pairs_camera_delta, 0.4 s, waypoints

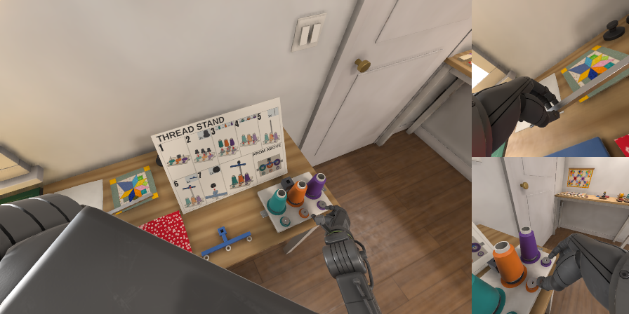R 259 167 655, -29 0 96, 88 -40 27, 26, tips 13 13 104, 13 65 105, 5 36 62, -8 34 56, -18 33 50. L -451 200 690, 3 44 90, 52 76 -39, 6, tips 13 -29 104, 22 -47 105, 5 -48 105, -8 -35 47, -18 -34 43. Base. Head 23 56. Camera 742, 0 -56 -83

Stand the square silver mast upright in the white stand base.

R: grip=-1 thumb thumb_x=+0 thumb_y=+0 thumb_z=+0 index index_x=+0 index_y=+0 index_z=+0 middle middle_x=+0 middle_y=+0 middle_z=+0 ring ring_x=+0 ring_y=+0 ring_z=+0 little little_x=+0 little_y=+0 little_z=+0 | L: position x=-4 y=-10 z=-32 rotation rx=+6.7 ry=-6.2 rz=-18.0 grip=-6 thumb thumb_x=+3 thumb_y=-25 thumb_z=-11 index index_x=-4 index_y=+13 index_z=-6 middle middle_x=+0 middle_y=+12 middle_z=-6 ring ring_x=+0 ring_y=+0 ring_z=+0 little little_x=+0 little_y=+0 little_z=+0 | base forward=+0 left=+0 turn_left=+0.0
